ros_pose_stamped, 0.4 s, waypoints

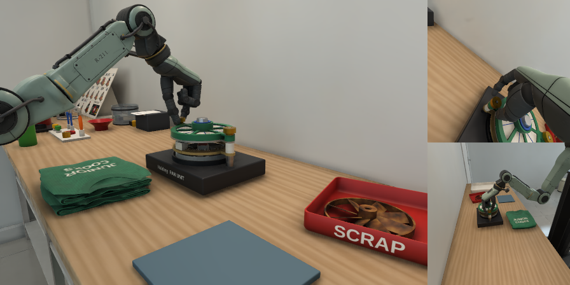R 667 -76 137, 0 0 -100, 98 -18 0, 12, tips 3 34 149, 37 76 150, 8 54 81, -14 50 72. Base. Camera 81 -676 269, 75 62 -24, 63 -77 -2
pose: {position: {x: 0.6666, y: -0.0756, z: 0.1372}, orientation: {x: 0.769, y: 0.639, z: 0.001, w: 0.001}}
gripper: {position: 0.0120}
thumb: {thumb_x: 0.0030, thumb_y: 0.0339, thumb_z: 0.1486}
index: {index_x: 0.0367, index_y: 0.0764, index_z: 0.1500}
middle: {middle_x: 0.0082, middle_y: 0.0536, middle_z: 0.0811}
ring: {ring_x: -0.0135, ring_y: 0.0500, ring_z: 0.0721}
base: {forward: 0.0000, left: 0.0000, turn_left: 0.000}

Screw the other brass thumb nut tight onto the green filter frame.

pose: {position: {x: 0.6666, y: -0.0756, z: 0.1371}, orientation: {x: 0.769, y: 0.639, z: 0.001, w: 0.001}}
gripper: {position: 0.0000}
thumb: {thumb_x: 0.0088, thumb_y: 0.0475, thumb_z: 0.1481}
index: {index_x: 0.0339, index_y: 0.0630, index_z: 0.1475}
middle: {middle_x: 0.0082, middle_y: 0.0536, middle_z: 0.0821}
ring: {ring_x: -0.0135, ring_y: 0.0498, ring_z: 0.0739}
base: {forward: 0.0001, left: 0.0000, turn_left: 0.000}
